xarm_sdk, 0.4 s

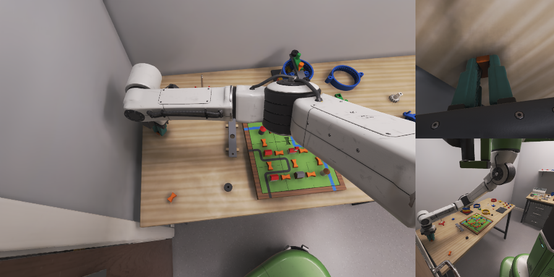R 860 144 19, -4 6 -100, -86 -50 0, 15. Base. Head -30 65. Camera 495 165 646, 37 -21 -91, -50 -87 0
arm.set_servo_cartesian([859.6, 143.8, 18.6, 180.0, 3.9, -59.7])
arm.set_gripper_position(138)
base.move(0.0, 0.0, 0.0)
head.move(-30.0, 65.0)

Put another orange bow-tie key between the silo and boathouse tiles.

arm.set_servo_cartesian([859.6, 143.5, 34.2, 180.0, 3.9, -59.7])
arm.set_gripper_position(82)
base.move(0.1, 0.1, 0.0)
head.move(-30.1, 64.9)
